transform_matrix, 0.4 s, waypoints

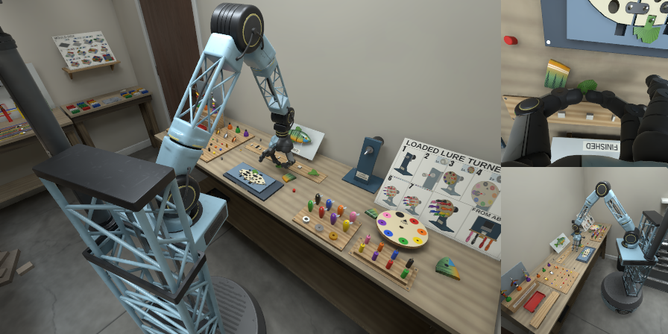R 630 -174 51, 0 0 -100, 31 95 0, 3, tips 0 -15 158, 30 110 167, 0 12 161, -30 113 167. Base. Camera -332 -458 773, 73 35 -59, 40 -92 -4
matrix: -0.949 0.315 0.003 0.630 0.315 0.949 -0.002 -0.174 -0.003 -0.001 -1.000 0.051; gripper: 0.003; thumb: 0.000 -0.015 0.158; index: 0.030 0.110 0.167; middle: 0.000 0.012 0.161; ring: -0.030 0.113 0.167
base: 0.000 0.000 0.000

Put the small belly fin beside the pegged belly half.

matrix: -0.938 0.347 -0.002 0.536 0.347 0.938 0.001 -0.072 0.003 0.000 -1.000 0.055; gripper: 0.000; thumb: 0.000 -0.012 0.156; middle: 0.000 0.008 0.159; ring: -0.030 0.117 0.163
